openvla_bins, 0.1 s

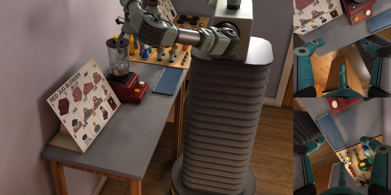R 33 -379 1913, 0 83 56, -31 -53 79, 101, tips 0 -58 147, 51 29 146, -51 29 147. L -69 -229 1600, 0 83 56, 23 -54 81, 99, tips 0 58 147, 50 -29 147, -50 -29 147. Base. Camera 1084, 0 -83 -56

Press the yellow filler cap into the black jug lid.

done
